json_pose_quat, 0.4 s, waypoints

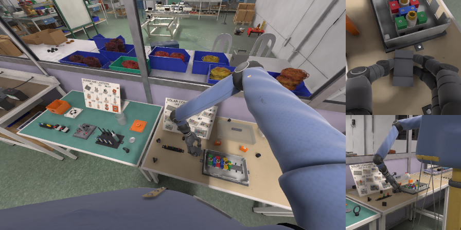R 535 -81 31, -21 -53 -82, -93 37 0, 36, tips 0 -29 176, 15 29 177, -15 29 177. Base. Camera 133 16 906, 62 16 -77, 24 -97 0
{"arm": {"position": [0.535, -0.081, 0.031], "rotation": [0.249, 0.533, -0.790, 0.170], "gripper": 0.036, "thumb": [0.000, -0.029, 0.176], "index": [0.015, 0.029, 0.177], "middle": [-0.015, 0.029, 0.177]}, "base": [0.000, 0.000, 0.000]}

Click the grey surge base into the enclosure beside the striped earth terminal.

{"arm": {"position": [0.535, -0.082, 0.035], "gripper": 0.021, "thumb": [0.000, -0.004, 0.166], "index": [0.015, 0.008, 0.171], "middle": [-0.015, 0.009, 0.171]}}
